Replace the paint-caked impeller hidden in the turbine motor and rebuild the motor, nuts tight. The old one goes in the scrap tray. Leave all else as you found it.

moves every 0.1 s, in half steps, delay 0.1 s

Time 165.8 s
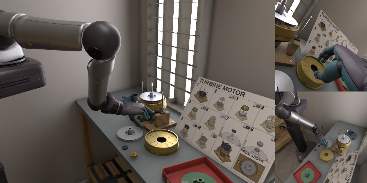C522 R508620447550586505586450508032t515523625i524570625m506570625r490540566l478539560e476521385

R491526478502502492500
hold
hold
hold
R500520498
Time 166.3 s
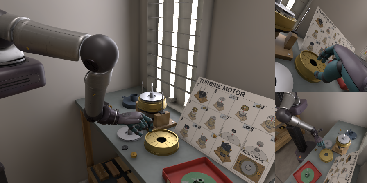C522 R506625443554584506583445506032t515523625i524570625m506570625r490540566l478539560e474529383

R500542498
R500554498
R498548500
R498530500
R498514500
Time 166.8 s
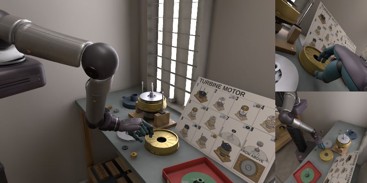C522 R507633442555584506583445506032t515523625i524570625m506570625r490540566l478539560e474534385

hold
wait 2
Rt500506500i500495500m500495500
hold
Rt500506500
Rt500505500i500495500m500495500
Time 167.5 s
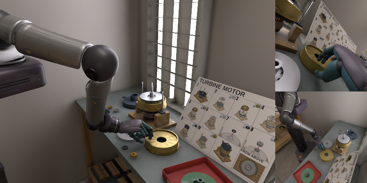C522 R507634442554584506584445506025t515527625i524567625m506567625r490540566l478539560e473536386

Rt500505500i500495500m500495500
Rt500505500i500495500
Rt500505500i500495500m500495500
Rt500505500i500495500m501495500
Rt500505500i500495500m501495500
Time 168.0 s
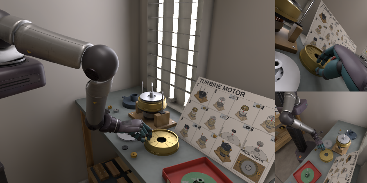C522 R507634442554584506584445506011t515534625i524560625m506561625r490540566l478539560e473536386

Rt499505500i500495500m500495500
Rt499501500i500499500m500495500
Rt501511496i498495498m499496498
Rt503529487i496486494m499488493r500500497l501500498
Rt506543474i495478489m498480487
Rt507545470i495476487m498478485l501500497
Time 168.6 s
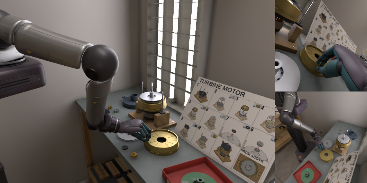C522 R507634442554584506584445506002t515539624i523556625m506556626r490540566l479539559e473536386

Rt507543471i495475487m498477485r500500497l501500497
R498494498t507542472
R498478498r500500497l500500498
R498458498r500500497l500500498e502472488
R498436500e503456480
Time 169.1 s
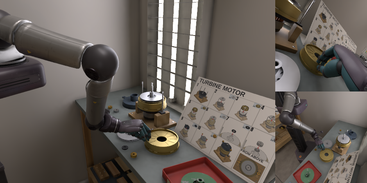C522 R507634442554584505584446506000t515542623i524555625m506556625r491540561l479540555e474535386

R498424500r499501497l500501498e503446480
R498440500e502456486
R498464500
Rm498476484r500501499l500501498
hold
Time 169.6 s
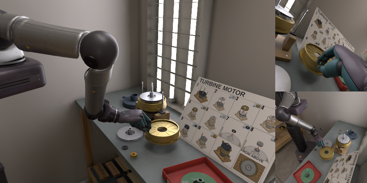C522 R507622442554584505584446506000t515542623i524555625m506556625r490541558l479541553e474526382

hold
Rt508541473r500501499
R498482500
R498456500
R498420500e499436482
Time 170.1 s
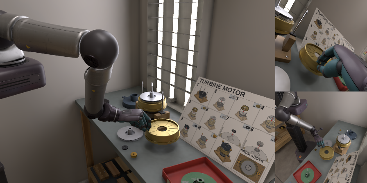C522 R507621442554584505584446506000t515542623i524555625m506555625r490542556l478541551e474525382

R496388500500498498500
R496368506500494498500e489386476
R496360516500492498500e483380477
R493362534500488498500e480382491
R490368554500488498500e484390510
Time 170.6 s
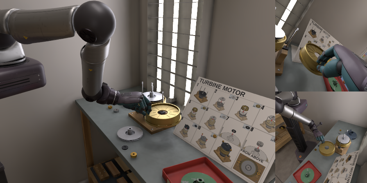C522 R507600443554584507583446508000t515542623i524555625m506555625r490542556l478541551e473507378

R488382578500486498500e491408530
R485402598500488498500e503432548
R482424616500488500500e512460566
R480446627500488500500e522484581
R480466635500486498500e527504593
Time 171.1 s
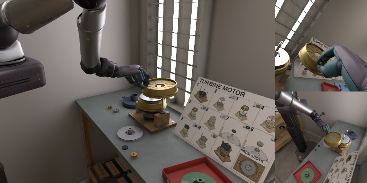C522 R505577459553584511582445515000t515542623i524555625m506555625r490542556l478541551e471489385

R480484639500486498500e529520603
R480502631500488498500e527532605
R480516617500488498500e523540595
R485518588
R488512550
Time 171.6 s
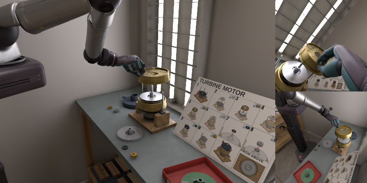C522 R502574485552584515581445522000t515542623i524555625m506555625r490542556l478541551e477492405

hold
hold
hold
hold
R498518496
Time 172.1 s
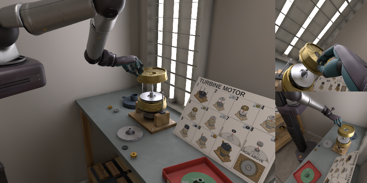C522 R500576494552584517580445525000t515542623i524555625m506555625r490542556l478541551e478495410

R496540494
R498568494500500504500t508541474i494475487m498475483r500501499e510550508
R500584496500500506500e512560506
R500594496498500510500e510564508
R500590498498500510500
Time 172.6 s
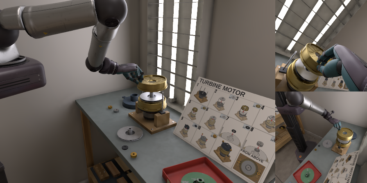C522 R500587493550585517581447525000t515542623i523555625m506555625r490543556l478541551e479502412

R498574500
R498552500500500504500
R498536498
R498526498
R498516498
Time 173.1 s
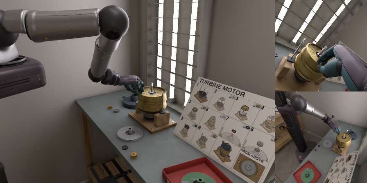C522 R500601493546587516584452525000t515542623i523555625m506555625r490543556l478541551e480511414

hold
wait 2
R498498500
R498498502
R496498504
hold
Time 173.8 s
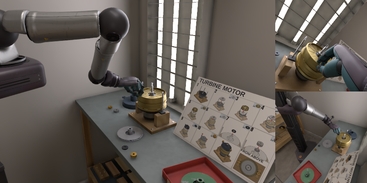C522 R500603493546587516584452525000t515542623i523555625m506555625r490543556l478541551e480513415

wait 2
R498498500
hold
Rt508540475i495474486
hold
R498498498500500500500t503522490i498486494m499487493
R498496498t500501500i499500500m500499500
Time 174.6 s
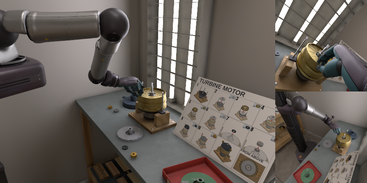C522 R500603494546588516584452525000t515542624i523555625m506555625r490543556l478541551e480513416

Rt500498500i499502500m500502500
R498496500t500497500i500504500m501504500
R498486500t500490499i500510499m500510499r500499502l500499501
R498466500t500483500i500516499m501516499r500498506l501497503e500480486
R498448494498500502500i500512500m501512500r500499504l500498505
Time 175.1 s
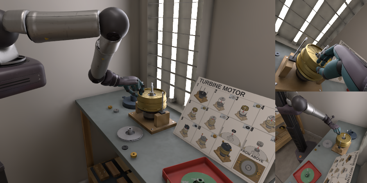C522 R500602494546588516584452525013t515534624i523562625m506562625r490542557l478541551e480512416

R496438486498500508500t500492500i500506500m501506500r500497504
R489450472496500514500t500498500i501500500r500499505l500500503
R481480451493498520500m500499500l500501503
R474518433491498524500e494476438
R472552421491498530500r500500502l501500502
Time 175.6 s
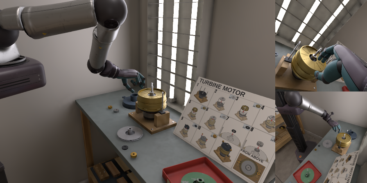C522 R498593489538591513587459527033t515523624i524571625m507571625r490540564l478539557e479503409

R472576419491500532500
R474592423491500534500
R476600431489500534500l500500501e497530460
R480604437489500534500e497538468
R482602447489500532500e501536482
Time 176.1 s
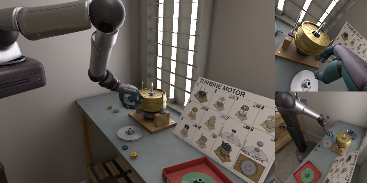C522 R492611473516598506594482529033t515523624i524571625m506570625r490540566l479539559e478504398

R487596462491500528500e502536494
R493572478493500522500e502530502
R494544490e502520506
R496516496e500508500
Re500502500
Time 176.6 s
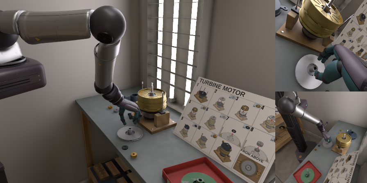C522 R490627467500600501595500530033t515523624i524571625m506570625r490540566l479539559e479512396

hold
hold
R500516498
R500530498
R500540498
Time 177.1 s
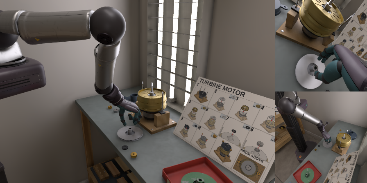C522 R490628466500600501595500530033t515523624i524571625m506570625r490540566l479539559e479512396

R498538500
R498534498
R498528498
R498518498
hold
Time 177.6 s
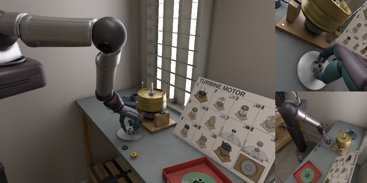C522 R490636466500600501595500530033t515523624i524571625m506570625r490540566l479539559e479519397

hold
hold
Rt500504500i500496500m500496500
hold
Ri500496500m500496500
Rt500503500i500496500m500496500
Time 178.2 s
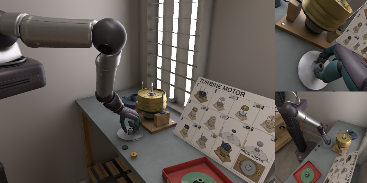C522 R490637466500600501595500530026t515526624i524567625m506567625r490540566l479539559e479520397

Rt500503500i500496500m500496500
Rt500503500i500496500m500496500
Rt500503500i500496500m500496500
Rt500504500i500496500m500496500
Rt500499500i500496500m500501500
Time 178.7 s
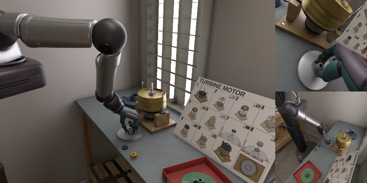C522 R490637466500600501595500530018t515529624i524562625m506562625r490540566l479539559e479520397

Ri500496500m500501500
hold
Rt501506499i499499499m500496499
Rt501510498i499498499m500495499r500500497l500500497
Rt501508499i499499499m500496499
R498496500t500507499i499497499l501500497
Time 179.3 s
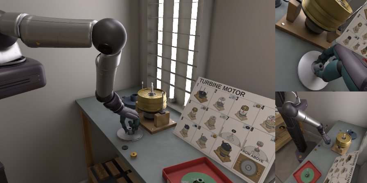C522 R490637466500600501595500530016t515530624i524559625m507561625r490540565l479539559e479520397

R498478500t500508498i499496499m499496498r500500497l501501498
R498454500t500509498m499495498l501501498e500462492
R500420500i499495499r500500497l500500498
R500394498t501510497m500495498r500500497l500500498e493410482
R498376498t501511497i499494498m500494498l500500498e487392484
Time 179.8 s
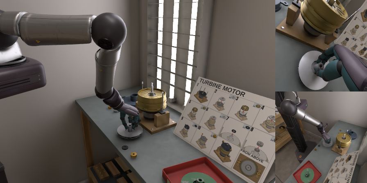C522 R490631466500600501596500530015t515530624i523559625m506561625r491540561l479540555e479514397

R498368500t501512497m500493498r500501497l500501498e480380485
R502366506t501513496i499493497m500493497l500501498e474374495
R510368514i499494498e466374503
R521374527r499501499l500501499e462378515
R533380541l500501499e461390525
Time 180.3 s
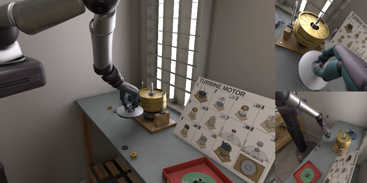C522 R491607467500600501596500530014t515531624i523559625m506560625r491540557l479541552e475490394

R544390557e467408537
R554402570t500512497r500502499e475430545
R566418580e484456554
R571432588e494478558
R577450594e508504564
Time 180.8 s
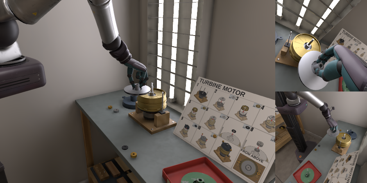C522 R501582479500600501595500530014t514531624i523559625m506560625r490542556l478542551e468472402

R577468594e516524567
R567492582e522538561
R554512564e522544553
R531516537e517534535
R513510516
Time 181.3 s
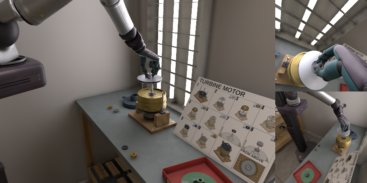C522 R516577497499600501595501530014t514530624i523559625m506560625r490543556l478542551e471476414

hold
hold
hold
R500512498
R500526498
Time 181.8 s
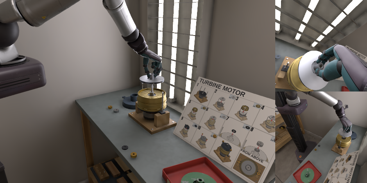C522 R518578499500600501595500530014t514530624i523559625m506560625r490543556l478542551e472478416

R500536498
R500538498
R498548500
R498560500
R496560500
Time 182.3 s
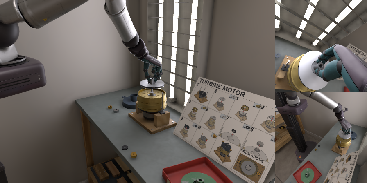C522 R518584499500600501595500530014t514530624i523559625m506560625r490543556l478542551e474482418

R498546498e512538508
R498526498
hold
hold
hold
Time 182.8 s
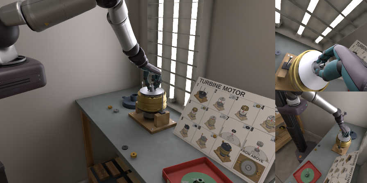C522 R518595499500600501595500530014t514530624i523559625m506560625r490543556l478542551e476489420

Rt501510497i500496499m500495498
R498496500t500503499i500499499m500498499
R498486498t500499500i500501500m500501500
R498476500t500497500i499503500m500503500
R498466498t500495500i500505500m500505500
R498464498t501484500i500519500m500518500r500500503l500498504
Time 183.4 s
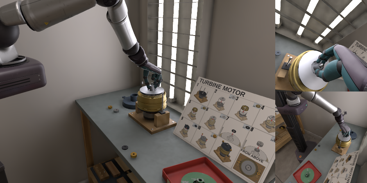C522 R518593499500600501595500530019t514528624i523561625m506563625r490543556l478542551e476488419

R498472498t501481500i500523500m500521500r500499504l500499503
Rt501485500r500498507l501498506
Rr500499504l500500503
Rt500498500r500501504l500500503
Rr500500502l500500502
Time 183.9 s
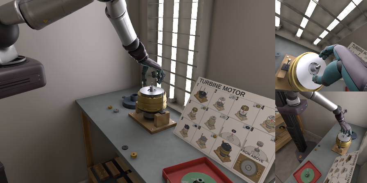C522 R518589499500600501595500530060t515509625i523584625m506584625r490541562l478540556e475484419

Rr500500502
Ri500501501m500499500
Rt500495500i498506501m499489498
Rt500487500i495514500m499468479
Rt500482499i494518498m499462460r500499501l500500501
Rt500483498i494515497m500473455
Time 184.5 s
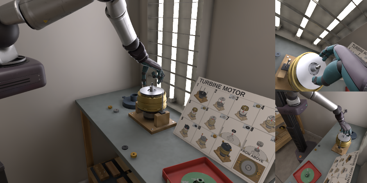C522 R518588499500600501595500530061t515504625i521591626m506571621r490541564l478540558e475484419

Ri498508498
Ri498503499m501499488r500500501l501499501
Rm501499496r500500501
hold
hold
